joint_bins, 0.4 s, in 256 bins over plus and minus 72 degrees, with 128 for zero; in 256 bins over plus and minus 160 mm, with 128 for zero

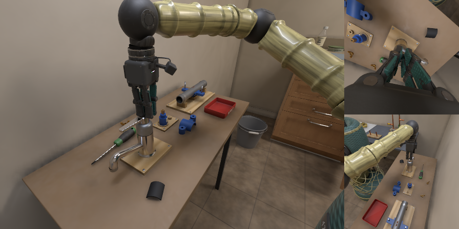R joints 116 31 85 106 -67 -92 -119, 654 -4 960, 1 0 -100, -24 97 0, 9. Torso joints 418. Camera 351 297 1199, 49 -70 -52, -82 -58 0

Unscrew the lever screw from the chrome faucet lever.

128 128 128 128 128 128 127 44 128
